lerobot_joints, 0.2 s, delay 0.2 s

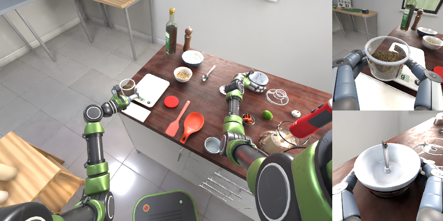R joints 24 28 62 -51 -23 155, 679 -650 23, 11 -95 -31, -99 -11 1, 121, tips 0 -69 145, 12 69 146, -12 68 146. L joints 2 4 108 66 -70 41, 658 101 104, 91 -30 -29, -31 -95 0, 68, tips 0 42 145, 12 -43 146, -12 -44 147. Torso joints 633. Base. Head -9 56. Camera 105 -12 696, 55 -8 -83, -15 -99 0
{"right_j1.pos": 24.2, "right_j2.pos": 27.9, "right_j3.pos": 62.3, "right_j4.pos": -51.0, "right_j5.pos": -22.6, "right_j6.pos": 154.7, "right_grip.pos": 96, "right_thumb_x.pos": 0.0, "right_thumb_y.pos": -69.4, "right_thumb_z.pos": 145.1, "right_index_x.pos": 11.5, "right_index_y.pos": 68.6, "right_index_z.pos": 146.0, "right_middle_x.pos": -11.5, "right_middle_y.pos": 68.4, "right_middle_z.pos": 146.2, "left_j1.pos": 2.1, "left_j2.pos": 3.9, "left_j3.pos": 108.5, "left_j4.pos": 66.2, "left_j5.pos": -69.5, "left_j6.pos": 40.7, "left_grip.pos": 54, "left_thumb_x.pos": 0.0, "left_thumb_y.pos": 41.7, "left_thumb_z.pos": 144.7, "left_index_x.pos": 11.5, "left_index_y.pos": -43.2, "left_index_z.pos": 146.4, "left_middle_x.pos": -11.5, "left_middle_y.pos": -43.5, "left_middle_z.pos": 146.6, "t1.pos": 632.9, "forward.pos": 0.0, "left.pos": 0.0, "turn_left.pos": 0.0, "pan.pos": -8.5, "tilt.pos": 56.1}

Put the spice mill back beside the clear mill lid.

{"right_j1.pos": 23.0, "right_j2.pos": 26.6, "right_j3.pos": 65.4, "right_j4.pos": -49.4, "right_j5.pos": -24.7, "right_j6.pos": 152.9, "right_grip.pos": 96, "right_thumb_x.pos": 0.0, "right_thumb_y.pos": -70.2, "right_thumb_z.pos": 145.1, "right_index_x.pos": 11.5, "right_index_y.pos": 68.5, "right_index_z.pos": 146.1, "right_middle_x.pos": -11.5, "right_middle_y.pos": 68.3, "right_middle_z.pos": 146.2, "left_j1.pos": 2.1, "left_j2.pos": 3.9, "left_j3.pos": 108.5, "left_j4.pos": 66.2, "left_j5.pos": -69.5, "left_j6.pos": 40.7, "left_grip.pos": 42, "left_thumb_x.pos": 0.0, "left_thumb_y.pos": 14.6, "left_thumb_z.pos": 138.9, "left_index_x.pos": 11.5, "left_index_y.pos": -19.2, "left_index_z.pos": 143.2, "left_middle_x.pos": -11.5, "left_middle_y.pos": -20.5, "left_middle_z.pos": 143.6, "t1.pos": 632.9, "forward.pos": -0.1, "left.pos": 0.0, "turn_left.pos": 0.0, "pan.pos": -8.5, "tilt.pos": 56.1}
